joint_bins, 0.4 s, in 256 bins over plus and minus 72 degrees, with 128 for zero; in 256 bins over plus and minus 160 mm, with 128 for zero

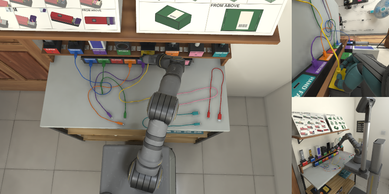R joints 14 45 -3 89 -100 -55 4, 607 2 129, 66 10 -74, -3 99 11, 3, tips 11 28 90, 16 49 91, 6 38 53. Torso joints 578. Base. Camera 86 -4 1145, 29 1 -96, 2 -100 0

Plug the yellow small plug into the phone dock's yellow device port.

128 120 134 146 154 148 120 0 128 128 128 128 128 128 128 128 128 128 128 128 128
